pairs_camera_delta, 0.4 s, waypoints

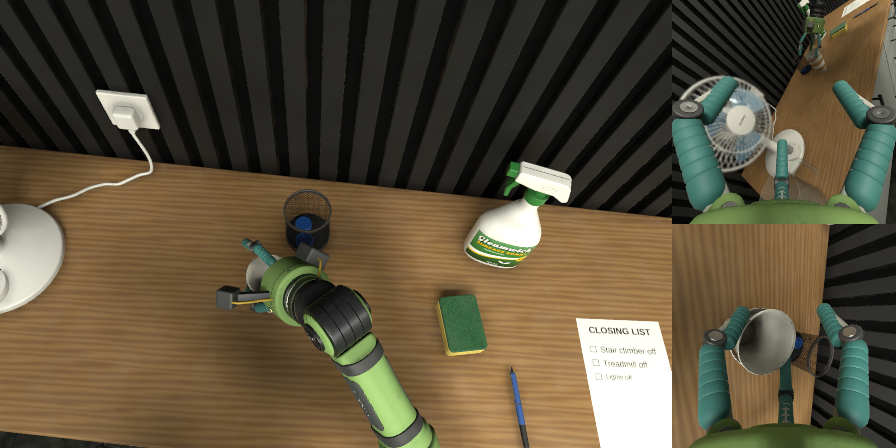R -114 66 776, -51 -20 84, -42 -80 -44, 78. L -591 185 481, 86 -40 32, 47 87 -18, 102. Camera 849, 4 -45 -89

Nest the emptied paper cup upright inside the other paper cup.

R: position x=+0 y=+1 z=+1 rotation rx=-0.5 ry=-0.2 rz=+0.1 grip=+22 | L: position x=+0 y=-1 z=+0
